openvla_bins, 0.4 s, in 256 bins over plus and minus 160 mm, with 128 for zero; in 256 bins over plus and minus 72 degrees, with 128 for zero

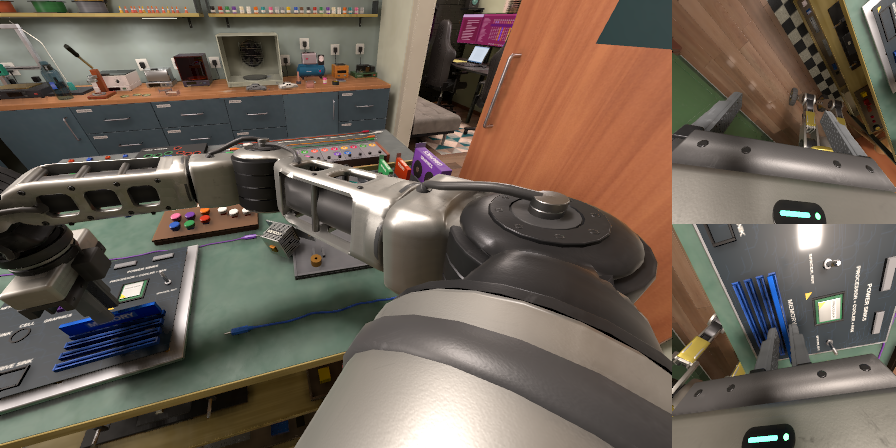R -368 135 394, 0 77 64, -32 -61 73, 16. L -500 223 -79, 0 77 64, 57 -53 63, 110. Base. Head -55 40. Camera 437, 0 -77 -64

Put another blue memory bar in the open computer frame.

173 104 136 128 129 129 43 128 128 128 128 128 128 255 128 128 128 128 128
